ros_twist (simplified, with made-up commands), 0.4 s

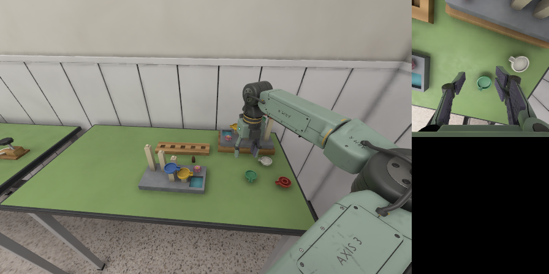R 710 -213 96, 0 0 -100, 11 -99 -1, 62. Base. Camera 243 -8 530, 80 -8 -59, -10 -100 0

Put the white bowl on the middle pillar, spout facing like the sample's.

twist: {linear: {x: 0.021, y: -0.115, z: -0.028}, angular: {x: 0.00, y: -0.01, z: -1.76}}
gripper: {position: 0.062}
cmd_vel: {linear: {x: 0.000, y: 0.000}, angular: {z: 0.000}}
